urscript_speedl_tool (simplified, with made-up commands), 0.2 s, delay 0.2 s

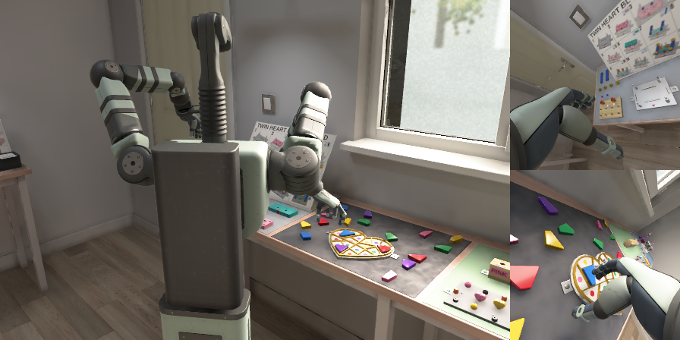R 246 602 1283, 0 100 2, 95 0 -32, 63, tips 12 2 104, 20 77 105, 6 77 105, -8 34 55. L -234 354 1493, 0 100 0, -16 0 -99, 81, tips 13 10 103, 18 -89 104, 3 -89 105, -11 -90 102. Base. Camera 661, -1 31 95, 100 2 0

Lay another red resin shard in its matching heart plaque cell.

right: speedl(in_tool([0.140, -0.008, 0.044, 0.01, -0.01, -1.45]), a=5)
right: rq_move(57)
right: set_thumb([0.000, 0.000, 0.000])
right: set_index([0.000, 0.000, 0.000])
right: set_middle([0.000, 0.000, 0.000])
right: set_ring([0.000, 0.000, 0.000])
left: speedl(in_tool([-0.002, -0.001, 0.001, 0.00, 0.00, 0.00]), a=5)
left: rq_move(0)
left: set_thumb([0.000, 0.000, 0.000])
left: set_index([0.000, 0.000, 0.000])
left: set_middle([0.000, 0.000, 0.000])
left: set_ring([0.000, 0.000, 0.000])
set_base([0.000, 0.000, 0.00])
